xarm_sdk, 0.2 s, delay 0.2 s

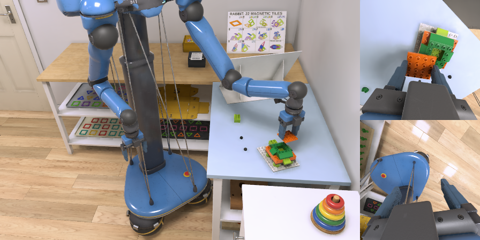R 180 -212 734, 0 0 -100, 0 -100 0, 94. L 624 338 879, 0 0 -100, -25 -97 0, 56. Base. Camera 1236 -593 1756, -68 42 -60, 56 83 -5
right.set_servo_cartesian([179.8, -212.2, 734.4, 180.0, 0.0, 0.0])
right.set_gripper_position(850)
left.set_servo_cartesian([624.3, 337.8, 879.2, -179.8, 0.1, -14.3])
left.set_gripper_position(511)
base.move(0.0, 0.0, 0.0)

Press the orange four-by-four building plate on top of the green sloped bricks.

right.set_servo_cartesian([179.5, -212.1, 734.5, 180.0, 0.0, 0.0])
left.set_servo_cartesian([639.0, 293.3, 866.9, -179.7, 0.3, -20.1])
left.set_gripper_position(422)
base.move(0.1, -0.1, 0.0)
